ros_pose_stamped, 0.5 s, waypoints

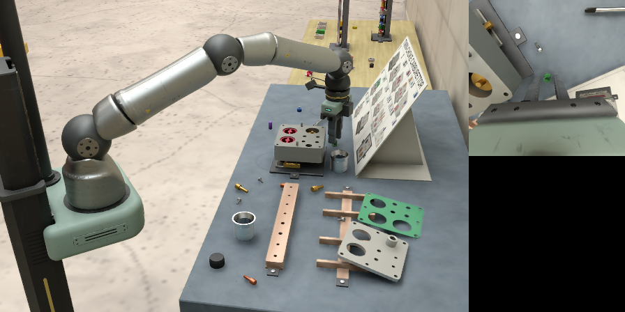R 733 -46 29, 0 0 -100, 87 50 0, 28. Base. Camera -150 -1234 746, 37 80 -47, 90 -44 -4
pose: {position: {x: 0.7328, y: -0.0460, z: 0.0292}, orientation: {x: -0.499, y: -0.866, z: 0.001, w: 0.002}}
gripper: {position: 0.0281}
base: {forward: 0.0000, left: 0.0000, turn_left: 0.000}

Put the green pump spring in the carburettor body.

pose: {position: {x: 0.7328, y: -0.0462, z: 0.0246}, orientation: {x: -0.499, y: -0.866, z: 0.001, w: 0.001}}
gripper: {position: 0.0101}
base: {forward: -0.0001, left: -0.0001, turn_left: 0.000}
